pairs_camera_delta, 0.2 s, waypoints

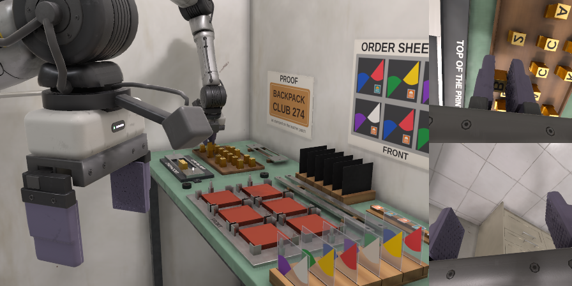R -102 68 367, 2 97 25, -35 24 -91, 94. L -24 -12 1486, -11 83 55, 93 -11 36, 16. Base. Camera 1326, -2 -97 -25

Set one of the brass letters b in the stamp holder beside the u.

R: position x=+0 y=+0 z=+0 | L: position x=-39 y=-3 z=-31 rotation rx=+0.0 ry=-0.5 rz=-0.1 grip=-16 | base forward=+0 left=+0 turn_left=+0.0
